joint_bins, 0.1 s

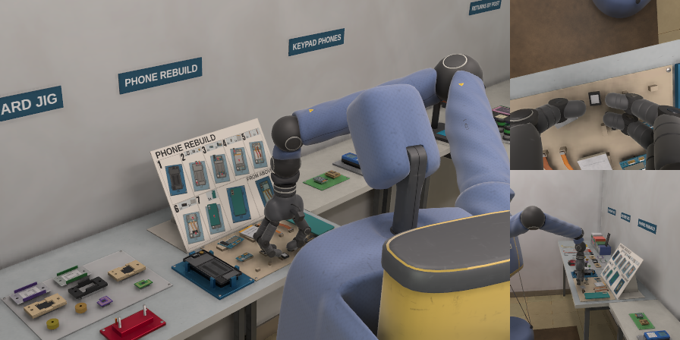R joints 117 28 -118 111 -68 17 75, 712 -96 22, 0 0 -100, -10 100 0, 25, tips 0 -24 159, 15 23 160, -15 23 160. Torso joints 463. Base. Camera -699 554 935, 85 -34 -40, -37 -93 1

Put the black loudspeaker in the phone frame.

127 128 128 128 128 127 128 41 128 128 128 128 128 128 128 128 128 128 128 128 128
